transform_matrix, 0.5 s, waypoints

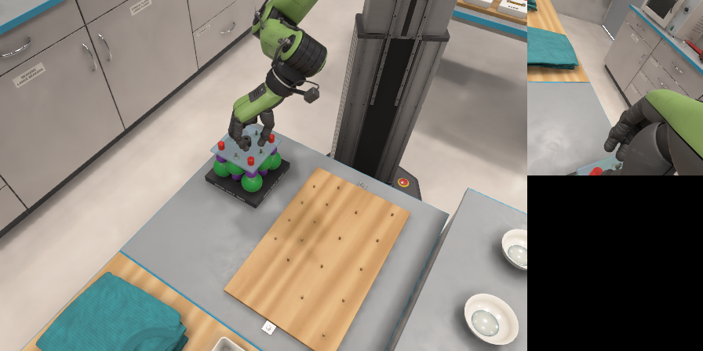R 417 -394 178, 9 1 -100, 24 -97 1, 18, tips 14 31 124, 24 65 125, 6 63 125, -10 42 58. Base. Camera 1029 -322 843, -62 -5 -79, -8 100 0
matrix: 0.967 0.239 0.087 0.417 0.239 -0.971 0.011 -0.394 0.087 0.010 -0.996 0.178; gripper: 0.018; thumb: 0.014 0.031 0.124; index: 0.024 0.065 0.125; middle: 0.006 0.063 0.125; ring: -0.010 0.042 0.058
base: 0.000 0.000 0.000

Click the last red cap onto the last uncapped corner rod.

matrix: 0.852 0.504 0.142 0.434 0.501 -0.863 0.063 -0.323 0.154 0.018 -0.988 0.236; gripper: 0.096; thumb: 0.015 -0.012 0.122; index: 0.024 0.104 0.125; middle: 0.007 0.106 0.125; ring: -0.010 0.040 0.065
